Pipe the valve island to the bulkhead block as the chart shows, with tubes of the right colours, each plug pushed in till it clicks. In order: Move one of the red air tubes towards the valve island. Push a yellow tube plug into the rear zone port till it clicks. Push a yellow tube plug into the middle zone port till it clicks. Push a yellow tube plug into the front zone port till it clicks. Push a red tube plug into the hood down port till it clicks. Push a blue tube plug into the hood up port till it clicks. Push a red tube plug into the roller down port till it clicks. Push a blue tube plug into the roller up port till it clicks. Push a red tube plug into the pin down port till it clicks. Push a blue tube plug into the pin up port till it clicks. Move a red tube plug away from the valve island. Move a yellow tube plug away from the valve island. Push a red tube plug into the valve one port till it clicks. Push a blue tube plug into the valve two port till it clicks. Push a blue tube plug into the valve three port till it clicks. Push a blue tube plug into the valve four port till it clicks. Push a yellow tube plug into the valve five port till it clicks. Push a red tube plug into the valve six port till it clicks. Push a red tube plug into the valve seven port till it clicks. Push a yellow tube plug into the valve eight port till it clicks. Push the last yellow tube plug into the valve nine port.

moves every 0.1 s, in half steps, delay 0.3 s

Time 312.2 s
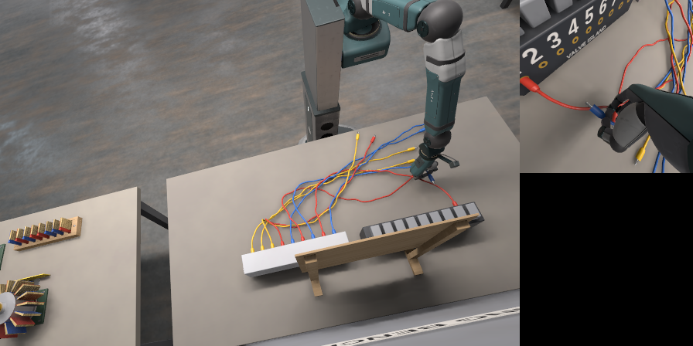C562 R614782369561579506423561483000t518542606i519557607m507545563e588645415

R507506462497502499500
R503502473
R501500486
R502500495
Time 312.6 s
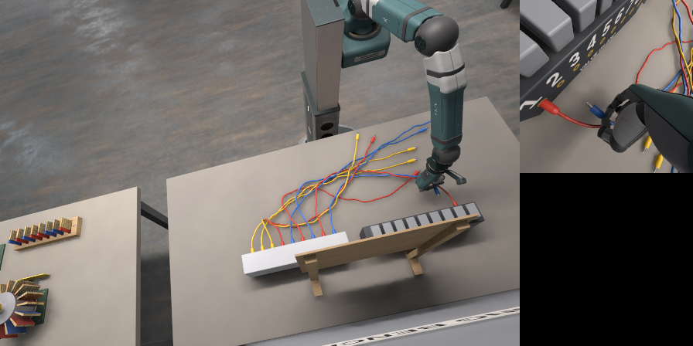C562 R617784358561579504422561487000t518542606i519557607m507545563e588653412

hold
hold
hold
hold
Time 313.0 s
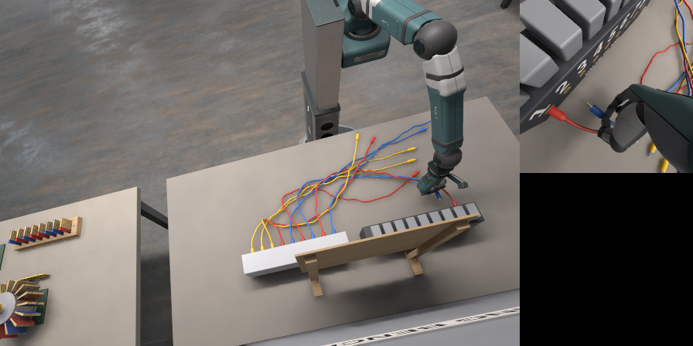C562 R617784355561579503422561487000t518542606i519557607m507545563e588656411

R501500493
R501500486
R505500479500498500500
R506500474500496500500
R506500474500496500500
R504500475
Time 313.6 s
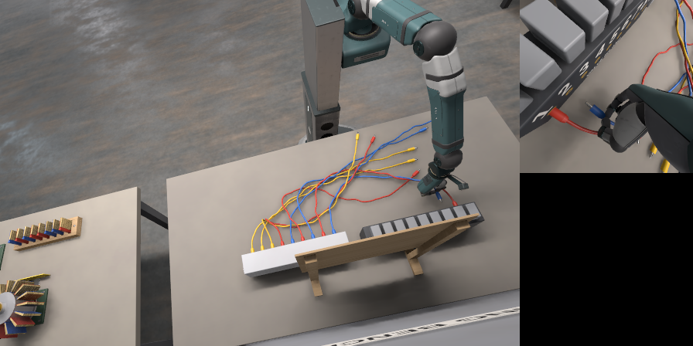C562 R617784353561579503422561487000t518542606i519557607m507545563e588657411

R504500482
R504500486500498500500
R503500489
R501500490
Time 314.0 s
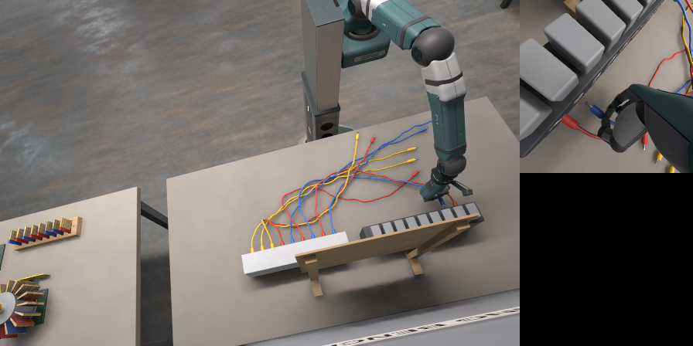C562 R619784348561579505422561485000t518542606i519557607m507545563e588661410

R502500492
R502500492
R502500492
R501498490
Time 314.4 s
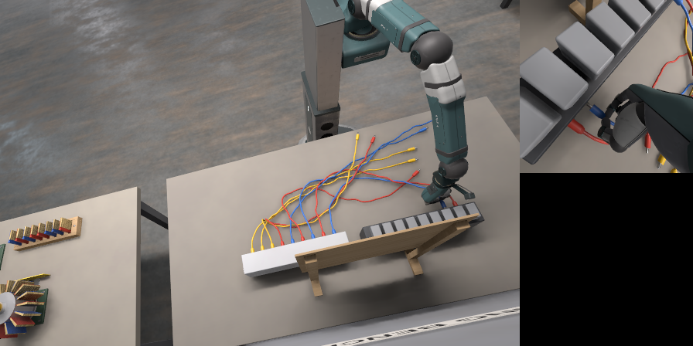C562 R619784345561579505422561485000t518542606i519557607m507545563e587663410

hold
hold
hold
hold
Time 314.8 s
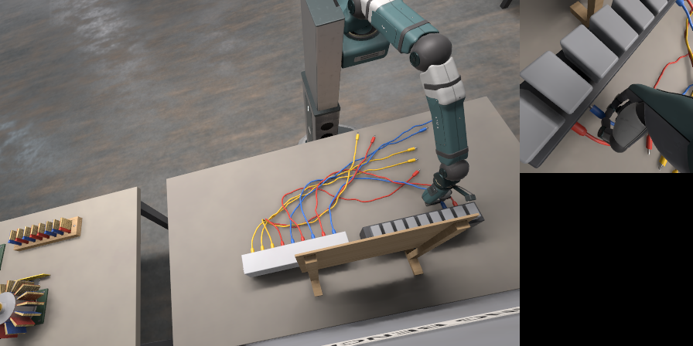C562 R619784344561579506422561485000t517542606i519557607m507545563e587665409

R501500497
R503500494t503517487i503484490
R503500489t503518487
R503498485
R504496482
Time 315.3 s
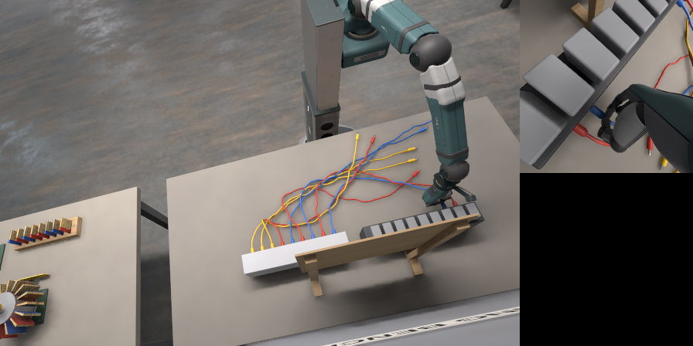C562 R619784344561579505422561485000t517542606i519557607m507545563e587665409

R505496477497500499500
R506496474
R504496475i504483490
R505494472
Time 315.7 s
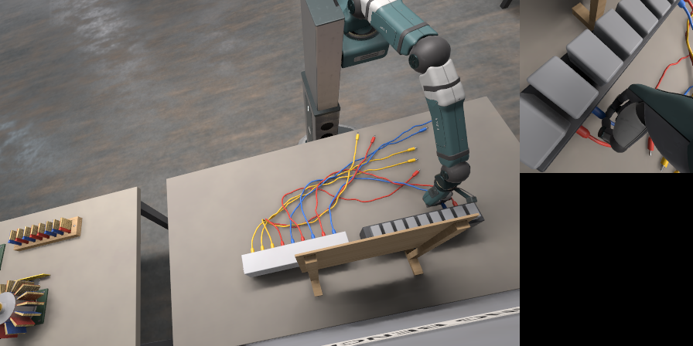C562 R620784342561579506422561485000t517542606i519557607m507545563e587667409

hold
hold
R506494481
R503496489
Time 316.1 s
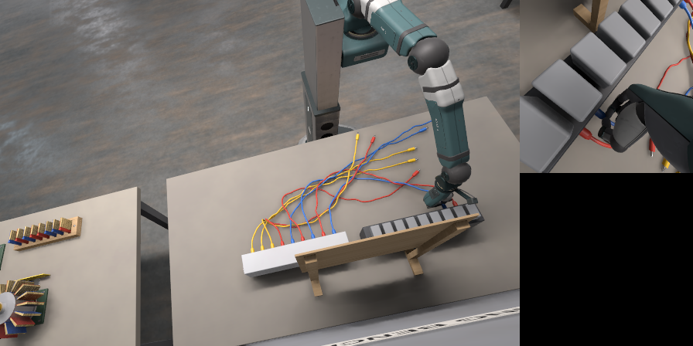C562 R620785342561579506422561485000t517542606i518557607m507545563e587668409

R502498499
R498498505
R499498507
R498498505t504518486
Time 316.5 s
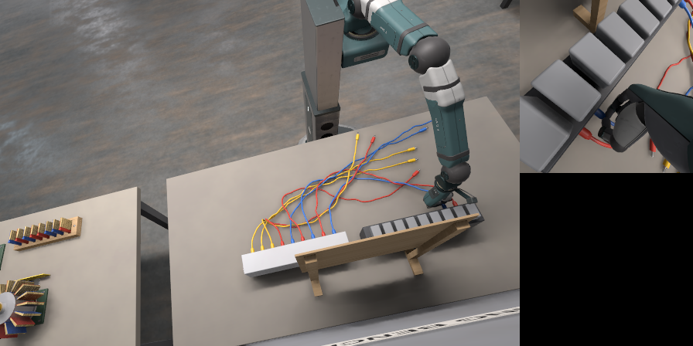C562 R620785342561579505422561485000t517543606i518557607m507545563e587667409

hold
R500500504
Rt504518487
Rt503512491i503488493m500499503
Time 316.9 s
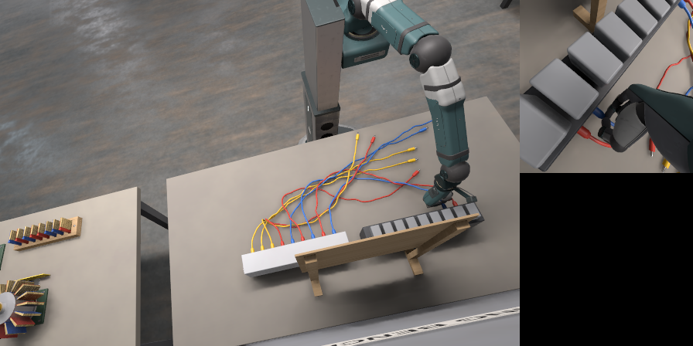C562 R620784342561579505422561484000t517542606i519557607m507545563e587665409

Rt501500497i501497498m500499506
Rt501491500i500504501m500498508
R497500504t500490501i499505501m500500506
Rt500490501i499505501m500500503
